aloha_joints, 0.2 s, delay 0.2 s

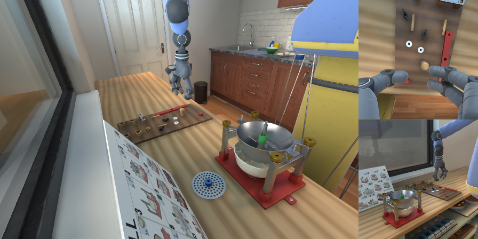R joints 102 57 -126 118 -69 -9 -119, 605 -412 140, -1 -10 -100, -5 -99 10, 38, tips 0 -31 159, 15 30 160, -15 30 160. Torso joints 916. Base. Camera 1030 261 455, -44 -75 -49, -84 54 -6
[1.786, 1.002, -2.207, 2.066, -1.204, -0.156, -2.078, 0.25, 0.000, -0.031, 0.159, 0.015, 0.030, 0.160, -0.015, 0.030, 0.160, 0.916, 0.000, 0.000, 0.000]

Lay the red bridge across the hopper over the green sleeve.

[1.738, 1.088, -2.212, 1.994, -1.178, -0.203, -2.235, 0.25, 0.000, -0.031, 0.159, 0.015, 0.030, 0.160, -0.015, 0.030, 0.160, 0.918, 0.000, 0.000, 0.000]
